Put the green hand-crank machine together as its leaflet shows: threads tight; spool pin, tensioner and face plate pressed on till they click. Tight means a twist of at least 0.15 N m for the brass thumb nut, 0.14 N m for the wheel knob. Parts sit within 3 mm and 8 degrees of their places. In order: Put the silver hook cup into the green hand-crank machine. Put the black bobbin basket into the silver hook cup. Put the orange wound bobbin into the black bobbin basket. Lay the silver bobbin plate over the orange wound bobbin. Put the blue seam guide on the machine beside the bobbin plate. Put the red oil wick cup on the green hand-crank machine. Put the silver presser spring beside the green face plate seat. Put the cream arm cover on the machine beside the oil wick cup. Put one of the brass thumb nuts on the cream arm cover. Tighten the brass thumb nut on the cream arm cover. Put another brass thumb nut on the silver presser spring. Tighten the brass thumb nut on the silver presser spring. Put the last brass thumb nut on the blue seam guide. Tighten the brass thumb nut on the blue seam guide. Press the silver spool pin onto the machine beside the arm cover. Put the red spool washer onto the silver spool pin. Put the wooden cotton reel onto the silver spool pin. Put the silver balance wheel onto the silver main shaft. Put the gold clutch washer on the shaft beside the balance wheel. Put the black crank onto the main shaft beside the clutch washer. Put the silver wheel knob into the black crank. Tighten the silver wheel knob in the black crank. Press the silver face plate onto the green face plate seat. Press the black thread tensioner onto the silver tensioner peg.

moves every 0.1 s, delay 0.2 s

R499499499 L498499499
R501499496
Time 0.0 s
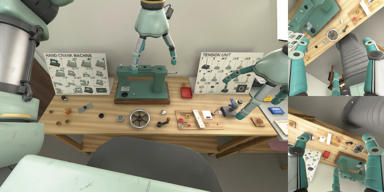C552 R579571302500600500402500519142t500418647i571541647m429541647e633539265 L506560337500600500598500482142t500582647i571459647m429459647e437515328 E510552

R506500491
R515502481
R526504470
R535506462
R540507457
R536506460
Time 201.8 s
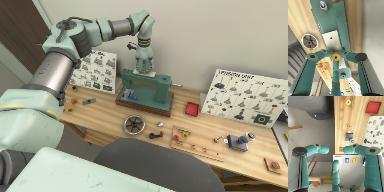C551 R602575272500600500574500568040t500472633i524514633m476514633e639528214 L501604382500600500504500600019t500517646i515491646m484490646e444542341 E516551

L499499499500542500500m515509492
L499499499500556500500
L499499499500564500500
L498499499500568499500
L498499499500569499500
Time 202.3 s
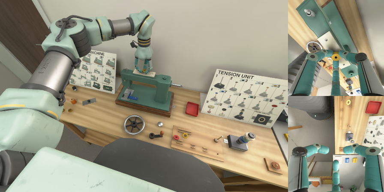C551 R602575272500600500574500568040t500472633i524514633m476514633e639528213 L501604382500600500539500592019t500516646i515491646m484490646e444541340 E516551

L498499498500570499500
L498499498500570500500
L498499498500570500500
L498499499500570500500
L498499499500571500500
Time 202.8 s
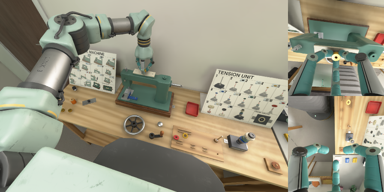C551 R602575272500600500574500568040t500472633i524514633m476514633e639528213 L501604382500600500597500524019t500517646i514491646m484491646e444538340 E516551

L497499499500571500500
L497499499500570500500
L497499499500570500500
L497499499500569500500
L497499500500563500500
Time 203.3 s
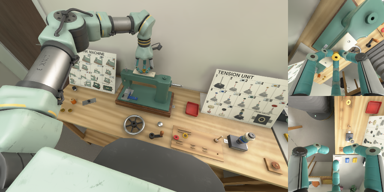C551 R602575272500600500574500568040t500472633i524514633m476514633e639528214 L501604382500600500576500435019t500517646i515491646m484491646e444536340 E516551

L497499500500554500500
L497499500500537500500
L497499500500521500500
hold
hold
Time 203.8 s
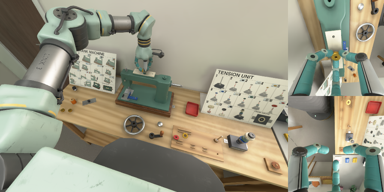C551 R602575272500600500574500568040t500472633i524514633m476514633e639528214 L501604382500600500507500400019t500517646i515492646m484491646e445535340 E516551

hold
hold
L497499500500499500500t499490495i487507493m512507494
L497499500500496500500t500496498i495503498m505503498
L497499500500484500500t500501500i501500500m499500500
L497499500500469500500t500502500i501499500m498499500
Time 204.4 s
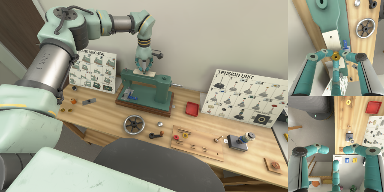C551 R602575272500600500574500568040t500472633i524514633m476514633e639528214 L501604382500600500499500400019t500517646i515492646m484491646e445535340 E516551

L498500499500451500500t500502500i502498500m497498500
L498500499501437500500t500502500i502498500
L499500499501428500500m499499500
L499499499501425500500e500511502
L499499498500423500500
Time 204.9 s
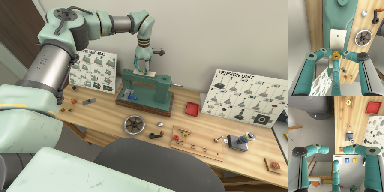C551 R602575272500600500574500568040t500472633i524514633m476514633e639528214 L501604382500600499541500409026t500521647i518490647m482489646e445535340 E516551

L498499498500423500500
L498499499500422500500t500501500i501499500m499500500
L498499499500422500500
L499499499501422500500t500501500
L499499498501422500500t500501500m499500501
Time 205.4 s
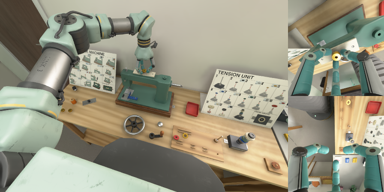C551 R602575272500600500574500568040t500472633i524514633m476514633e639528213 L501605382500600500599500487027t500522646i519490647m481489646e444538340 E516551

L499499498501423500500
L499499499500423500500
L499499499500423500500
L499499499500422500500
L499499498500422500500
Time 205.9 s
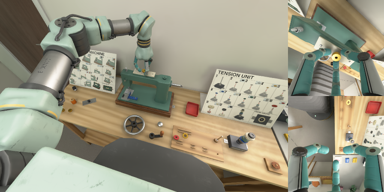C551 R602575272500600500574500568040t500472633i524514633m476514633e639528213 L501605382500600500561500579030t500523647i520489647m480488647e443541340 E516551

L498499499500422500500
L498499499500423500500
L498498499500423500500
L499499499501423500500
L499499499500422500500
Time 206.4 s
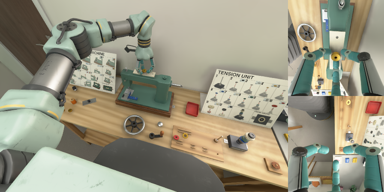C551 R602575272500600500574500568040t500472633i524514633m476514633e639528213 L501605382500600500463500593030t500523647i520489647m480488647e443544341 E516551

L499499499500422500500
L498499499500422500500
L498499498500423500500
L498499499500424500500t500496500i496502500m504502500
L499499499500431500500t500495500i495502500m505503500
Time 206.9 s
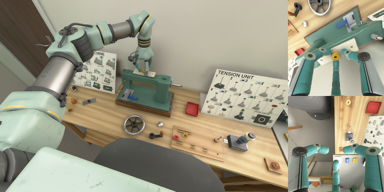C551 R602575272500600500574500568040t500472633i524514633m476514633e639528213 L501605382500600500401500515030t500523647i520489647m480489647e443547341 E516551

L499499499500444500500t500495500i495502500m505503500e505512501
L499498499500475500500t500495500i499500499m505503499
L498499499500508500500t500499500i498501499m502501499
L498499499500540500500t500495497i492504496m507505496
L499499499500560500500t500491496i486508494m512508494
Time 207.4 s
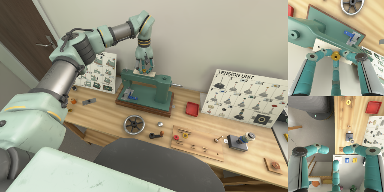C551 R602575272500600500574500568040t500472633i524514633m476514633e639528214 L501605382500600499423500436021t500519647i517490647m484491647e444551341 E516551

L499499499500571500500t500491496m512507494
L498498499500575500500i488508494
L498498499500577500500t500490495i487509493m514506493
L498498499500578499500t500489495i486510492m516507492
L498498499500578499500t500488494i484511491m517508490
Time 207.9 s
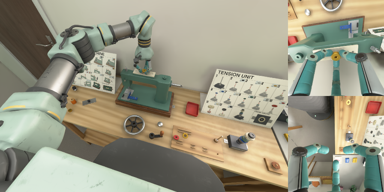C551 R602575272500600500574500568040t500472633i524514633m476514633e639528214 L501605382499600500400499502019t500518646i515490647m485492647e444548341 E516551

L498498499500578499500
L498498499500577500500
L498498499500577500500
L498498499500578500500
L498498499500578500500
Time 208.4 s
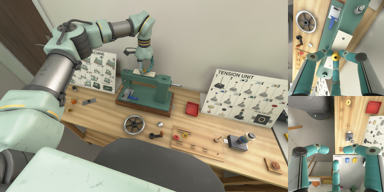C551 R602575272500600500574500568040t500472633i524514633m476514633e639528213 L501605382500600500451500587018t500517646i515491647m485492646e443544341 E516551

L498498499500578500500
L497498499500578500500
L497498499500578499500
L497498499500578499500
L498498499500577499500
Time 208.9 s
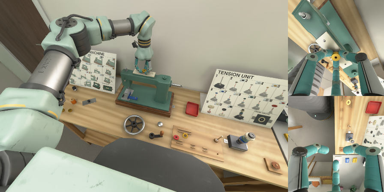C551 R602575272500600500574500568040t500472633i524514633m476514633e639528214 L501605382499600500551500586018t500517646i515491646m485492646e444540340 E516551

L498498499500577500500
L498498500500577500500
L498498500500578500500
L498498500500578499500i486511491m518507491
L498498499500578499500
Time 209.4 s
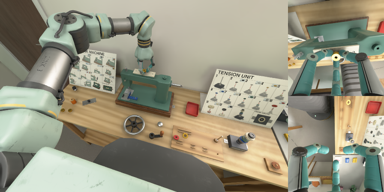C551 R602575272500600500574500568040t500472633i524514633m476514633e639528214 L501605382500600500600500500018t500518646i515491646m485492646e444537340 E516551

L498498499500578499500
L498498499500576500500
L499498499500569500500
L499498499500558500500
L499498499500539500500
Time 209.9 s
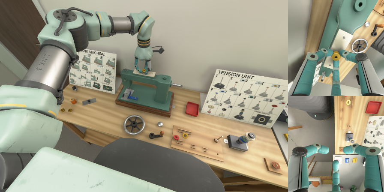C551 R602575272500600500574500568040t500472633i524514633m476514633e639528214 L501605382500600500551500414018t500518646i516492646m486492646e445535340 E516551

L499498499500522500500
hold
Lt500487494i484510491m516508491
hold
hold
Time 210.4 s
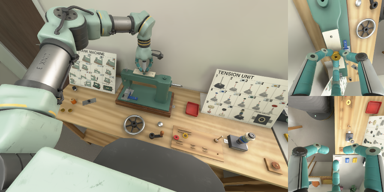C551 R602575272500600500574500568040t500472633i524514633m476514633e639528213 L501605382500600500500500400018t500518646i516492646m486492646e445535339 E516551

hold
hold
L498497499
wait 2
Lt500493497i492505496m508504496
L498497499500497500500t500499500i499500500m500500501
L498497499500485500500t500501500i501499500m499499500
L498498499500469500500t500503500i502499500m498499500
L499499499500451500500t500503499i503498499m497498499e501508501
L498499499500437500500t500503499
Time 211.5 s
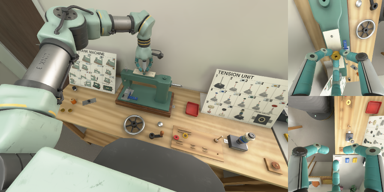C551 R602575272500600500574500568040t500472633i524514633m476514633e639528213 L501604382500600500507500400022t500520647i518491647m484491647e445534339 E516551

L498500499500429500500t500501500m497498500
L498499499500425500500i501499500
L498499499501423500500m498499500
L499499498501423500500t500501500
L499499498501422500500i500499500
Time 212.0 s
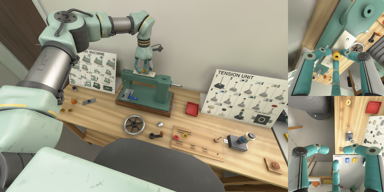C551 R602575272500600500574500568040t500472633i524514633m476514633e639528213 L501605382500600499580500440029t500523646i520489646m481489647e445537340 E516551

L499499498500422500500
L498499499500422500500
L498499499500423500500
L499499499500423500500
L499499499500423500500
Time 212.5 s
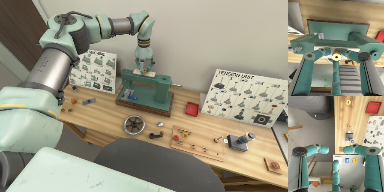C551 R602575272500600500574500568040t500472633i524514633m476514633e639528213 L501605382500600500592500538031t500524646i520488646m480488647e444539340 E516551

L499499499500422500500
L498499499501422500500
L498499499501422500500e501511501
L499499499501423500500
L499499498500423500500
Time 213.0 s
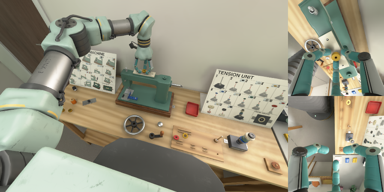C551 R602575272500600500574500568040t500472633i524514633m476514633e639528213 L501605382500600500514500599031t500524646i520488646m480488647e444541340 E516551

L499499498500423500500
L499498499500422500500
L498499499500422500500
L498499499500422500500
L498499499500422500500
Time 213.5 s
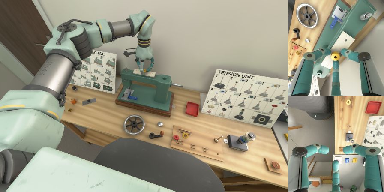C551 R602575272500600500574500568040t500472633i524514633m476514633e639528213 L501604382499600500422499562031t500524646i520488646m480488647e443544341 E516551

L498499499500423500500e504514501
L499499499500424500500t500496500i497502500m503502500
L499499499500431500500i496502500m504502500
L499499499500444500500t500495500i496502500m504502500
L499499499500475500500t500495500i496502500m504502500
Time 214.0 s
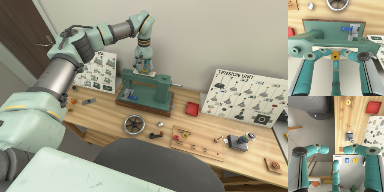C551 R602575272500600500574500568040t500472633i524514633m476514633e639528213 L501604382499600500407499464027t500522646i519489646m481489647e443548341 E516551

L498498499501508500500t500495500i500499500m504502500
L498499499501540500500t500501500i500499500m504503500
L498499499500560500500t500496498i494503498m504503498
L499499499500571500500t500492496i488508494m510505494
L499499498499575500500t500487494i483512491m515506491
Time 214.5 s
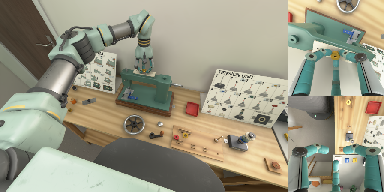C551 R602575272500600500574500568040t500472633i524514633m476514633e639528214 L501604382499600500411499455022t500519647i518489647m485492647e444550341 E516551

L499498498500577500500t500487494i483513490m517506491
L498498498500578500500
L498498498500578500500
L498498498499578500500
L498498498499578500500i485513490
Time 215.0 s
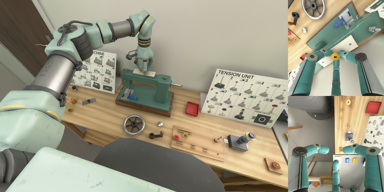C551 R602575272500600500574500568040t500472633i524514633m476514633e639528213 L501604382499600500414499551018t500516646i516490646m485492646e443545341 E516551

L497498498499578500500
L497498498500577499500
L497498499500577499500
L496498499500577499500
L496498499500578500500i485512491m517505491
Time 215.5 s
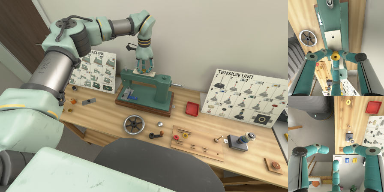C551 R602575272500600500574500568040t500472633i524514633m476514633e639528213 L501604382500600500501500600018t500517646i516491646m485492646e443541340 E516551

L496498499500578500500
L496498500500578500500
L496498500500577500500
L496498500500577500500
L497498501501577500500
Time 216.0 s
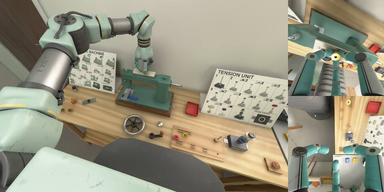C551 R602575272500600500574500568040t500472633i524514633m476514633e639528214 L501604382500600500587500549018t500517646i516491646m485492646e443538340 E516551

L497498501500578500500
L497498501500578500500
L497497501500578499500
L497497501500578499500
L498497501500576499500
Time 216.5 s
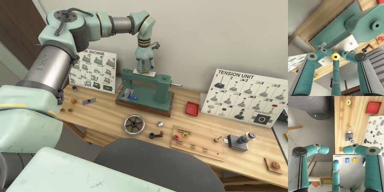C551 R602575272500600500574500568040t500472633i524514633m476514633e639528214 L501604382500600499587500450018t500517646i517491646m486492646e445536340 E516551

L498497501501569500500
L498497501501558500500
L499497500501539500500
hold
L499497500500509500500
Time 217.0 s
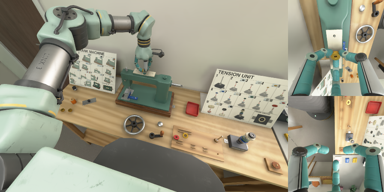C551 R602575272500600500574500568040t500472633i524514633m476514633e639528214 L501604382500600500512500401018t500517646i517492646m486492646e445534340 E516551

hold
hold
hold
Lt500490495i488508493m512504494
L499497500501496500500t500497498i496503498m504501498
L499497500501484500500t500501500i501500500m499500500
